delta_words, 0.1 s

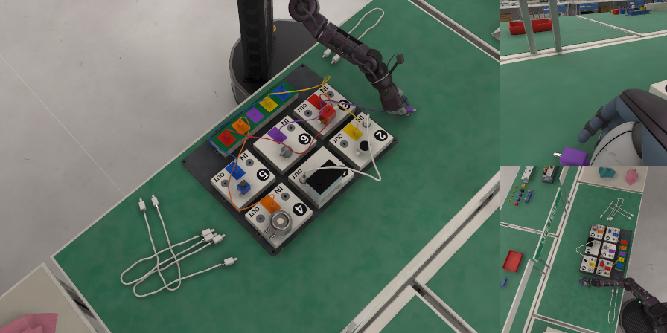R 424 1463 910, 67 74 0, 1 0 -100, 16, tips 13 19 104, 13 59 105, 6 37 62, -8 33 55, -18 33 50. Base. Camera 1486, -5 90 44, 100 5 0

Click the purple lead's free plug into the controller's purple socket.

R down 9 tipaway 0 open 1t500500500i500500500m500500500r500500500l500500500 B500500500
